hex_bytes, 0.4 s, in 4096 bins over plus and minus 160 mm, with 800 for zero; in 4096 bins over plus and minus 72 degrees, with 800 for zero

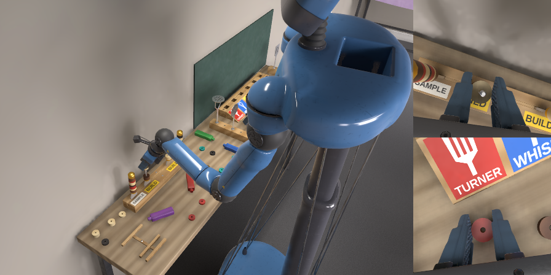R 269 1277 1689, -32 87 38, 75 0 66, 28. L -237 1137 1174, -45 87 22, 40 -2 92, 28. Base. Camera 1296, 2 64 77, 100 -3 0

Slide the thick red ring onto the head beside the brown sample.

800800800800800800FFF70B7FF9C281880680FFCA800800800
